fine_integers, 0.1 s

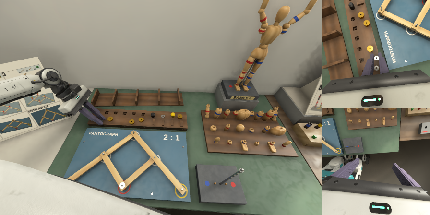R 280 -342 300, 0 0 -100, 0 -100 0, 128. L 417 398 38, 5 -44 -90, -99 -11 0, 17. Base. Head 16 50. Camera 144 21 565, 62 18 -76, 28 -96 0
27989,-34222,29983,-31415,0,-2,12800,41695,39833,3805,20811,-18697,4828,1650,0,0,0,2809,8684

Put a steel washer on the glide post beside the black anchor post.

28007,-34203,29961,-31416,1,0,12800,41663,39770,5405,20807,-18700,4809,42,-8,-2,2,2805,8681
